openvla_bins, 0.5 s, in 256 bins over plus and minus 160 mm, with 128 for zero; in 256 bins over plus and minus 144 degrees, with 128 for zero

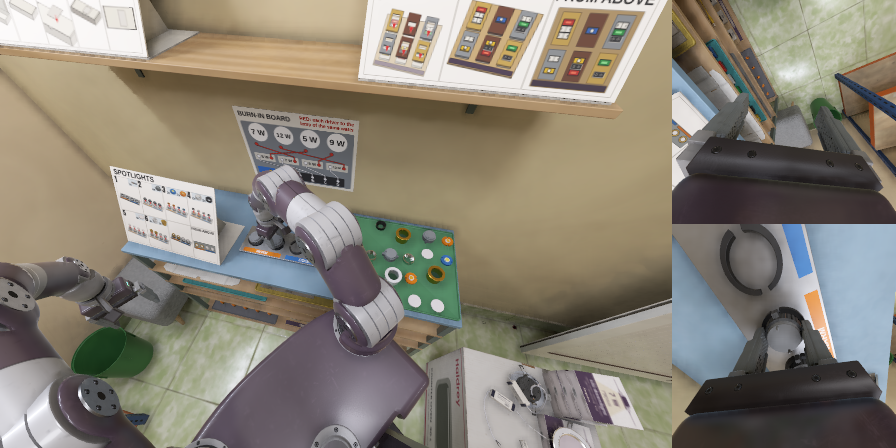R -235 62 920, 0 61 79, -42 72 -55, 48. L -569 244 669, 0 60 80, -74 54 -41, 94. Base. Head -42 53. Camera 811, 0 -60 -80

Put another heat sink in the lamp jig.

128 130 130 128 128 128 169 128 128 128 128 128 128 255 128 128 128 128 128
